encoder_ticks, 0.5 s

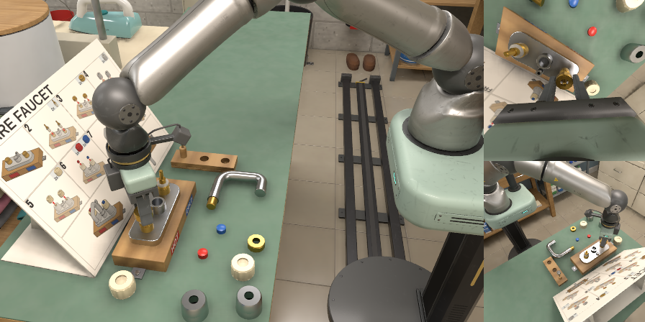R joints -13 56 31 69 -29 63 -170, 607 320 92, 0 0 -100, -58 81 0, 33. Torso joints 513. Camera 334 832 644, 14 -77 -62, -99 -17 -1
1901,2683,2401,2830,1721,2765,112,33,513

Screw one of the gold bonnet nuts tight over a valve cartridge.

1898,2697,2396,2834,1716,2747,117,0,513
